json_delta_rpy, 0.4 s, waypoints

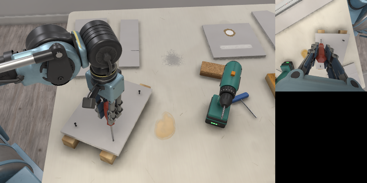R 469 425 214, 0 0 -100, -99 -10 0, 25. Camera 825 141 848, -42 48 -77, 75 66 0

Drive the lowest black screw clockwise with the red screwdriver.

{"arm": {"position": {"x": 0.2, "y": 0.2, "z": 0.5}, "rotation": {"roll": 0.0, "pitch": 0.0, "yaw": 47.8}, "grip": 0.00}}
